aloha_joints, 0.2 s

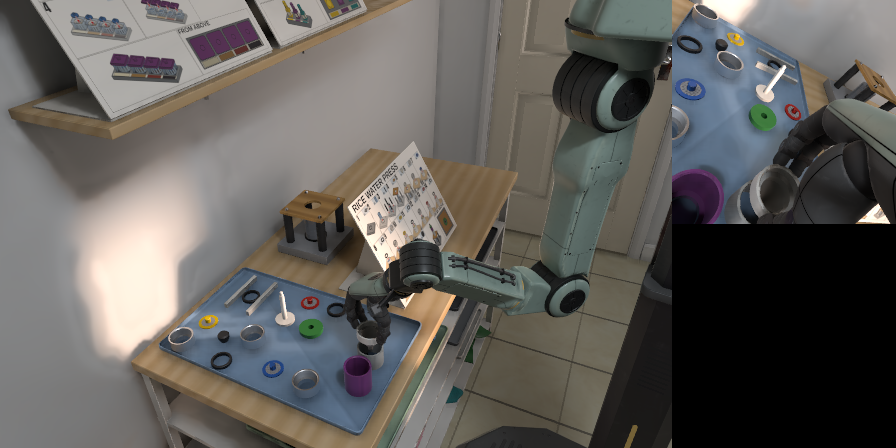R joints -55 -5 126 -36 -105 57, 386 239 104, 0 0 -100, 96 -29 0, 51, tips 20 20 149, 31 90 150, 8 91 150, -13 49 71. Torso joints 680. Base. Camera -70 902 877, 53 -66 -53, -80 -59 -6
[-0.952, -0.081, 2.207, -0.632, -1.831, 0.987, 0.44, 0.020, 0.020, 0.149, 0.031, 0.090, 0.150, 0.008, 0.091, 0.150, -0.013, 0.049, 0.071, 0.680, 0.000, 0.000, 0.000]

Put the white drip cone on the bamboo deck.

[-0.952, -0.081, 2.206, -0.632, -1.831, 0.986, 0.32, 0.020, 0.033, 0.147, 0.030, 0.084, 0.150, 0.008, 0.085, 0.149, -0.013, 0.050, 0.069, 0.680, 0.000, 0.000, 0.000]
